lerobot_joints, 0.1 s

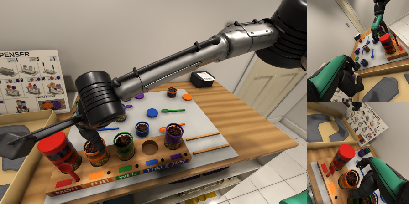R joints 126 22 -106 124 72 -60 80, 378 85 135, 0 1 -100, 85 53 0, 72, tips 15 3 124, 24 89 126, 6 90 125, -10 42 60, -22 40 54. L joints 68 74 -38 79 124 -89 -61, 493 390 211, 8 -23 -97, -35 90 -24, 10, tips 18 -29 106, 18 -65 108, 6 -43 74, -10 -40 66, -21 -39 60. Torso joints 234. Base. Head -14 31. Camera 147 -21 437, 75 -21 -63, -24 -97 3
{"right_j1.pos": 126.2, "right_j2.pos": 21.7, "right_j3.pos": -105.5, "right_j4.pos": 124.0, "right_j5.pos": 71.7, "right_j6.pos": -59.7, "right_j7.pos": 80.0, "right_grip.pos": 75, "right_thumb_x.pos": 14.7, "right_thumb_y.pos": 2.5, "right_thumb_z.pos": 124.0, "right_index_x.pos": 24.2, "right_index_y.pos": 89.5, "right_index_z.pos": 125.8, "right_middle_x.pos": 5.8, "right_middle_y.pos": 90.1, "right_middle_z.pos": 125.2, "right_ring_x.pos": -10.0, "right_ring_y.pos": 41.8, "right_ring_z.pos": 59.7, "right_little_x.pos": -22.0, "right_little_y.pos": 40.3, "right_little_z.pos": 54.3, "left_j1.pos": 68.0, "left_j2.pos": 73.8, "left_j3.pos": -37.6, "left_j4.pos": 78.5, "left_j5.pos": 123.8, "left_j6.pos": -89.2, "left_j7.pos": -61.3, "left_grip.pos": 10, "left_thumb_x.pos": 17.7, "left_thumb_y.pos": -29.4, "left_thumb_z.pos": 105.9, "left_index_x.pos": 17.9, "left_index_y.pos": -64.7, "left_index_z.pos": 107.7, "left_middle_x.pos": 6.1, "left_middle_y.pos": -43.4, "left_middle_z.pos": 74.1, "left_ring_x.pos": -10.0, "left_ring_y.pos": -40.2, "left_ring_z.pos": 66.4, "left_little_x.pos": -20.9, "left_little_y.pos": -39.0, "left_little_z.pos": 59.9, "t1.pos": 234.5, "forward.pos": 0.0, "left.pos": 0.0, "turn_left.pos": 0.0, "pan.pos": -14.3, "tilt.pos": 31.2}

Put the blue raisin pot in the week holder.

{"right_j1.pos": 127.8, "right_j2.pos": 30.0, "right_j3.pos": -105.2, "right_j4.pos": 124.5, "right_j5.pos": 76.9, "right_j6.pos": -57.7, "right_j7.pos": 68.9, "right_grip.pos": 72, "right_thumb_x.pos": 14.7, "right_thumb_y.pos": 4.5, "right_thumb_z.pos": 124.0, "right_index_x.pos": 24.2, "right_index_y.pos": 89.5, "right_index_z.pos": 125.8, "right_middle_x.pos": 5.8, "right_middle_y.pos": 88.1, "right_middle_z.pos": 125.2, "right_ring_x.pos": -10.0, "right_ring_y.pos": 41.8, "right_ring_z.pos": 63.7, "right_little_x.pos": -22.0, "right_little_y.pos": 40.3, "right_little_z.pos": 57.3, "left_j1.pos": 67.9, "left_j2.pos": 73.8, "left_j3.pos": -37.7, "left_j4.pos": 78.6, "left_j5.pos": 123.7, "left_j6.pos": -89.0, "left_j7.pos": -61.3, "left_grip.pos": 10, "left_thumb_x.pos": 17.7, "left_thumb_y.pos": -29.3, "left_thumb_z.pos": 105.9, "left_index_x.pos": 17.8, "left_index_y.pos": -65.4, "left_index_z.pos": 107.5, "left_middle_x.pos": 6.1, "left_middle_y.pos": -43.4, "left_middle_z.pos": 74.0, "left_ring_x.pos": -10.1, "left_ring_y.pos": -39.6, "left_ring_z.pos": 66.4, "left_little_x.pos": -20.5, "left_little_y.pos": -39.0, "left_little_z.pos": 60.0, "t1.pos": 235.5, "forward.pos": 0.0, "left.pos": 0.1, "turn_left.pos": 0.0, "pan.pos": -14.1, "tilt.pos": 31.2}
